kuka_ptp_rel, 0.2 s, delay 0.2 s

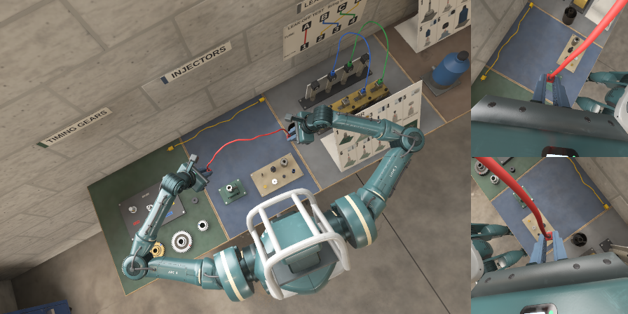R joints 91 62 -73 119 103 -77 -12, 424 -171 354, 20 43 -88, 94 -35 4, 14. L joints 92 65 -75 118 105 -73 -13, 429 182 359, 23 -48 -85, -92 -39 -3, 14. Torso joints 493. Base. Camera 50 40 1535, 31 1 -95, -38 -91 -14

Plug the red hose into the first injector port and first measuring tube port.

R: PTP_REL {A1 -0.03, A2 -0.08, A3 -0.03, A4 -0.14, A5 -0.02, A6 0.00, A7 -0.07}
R: GRIP(0.0)
L: PTP_REL {A1 -0.04, A2 -0.08, A3 -0.03, A4 -0.14, A5 -0.01, A6 0.00, A7 -0.07}
L: GRIP(0.0)
SET_base({forward -4.6, left -17.0, turn_left 0.11})
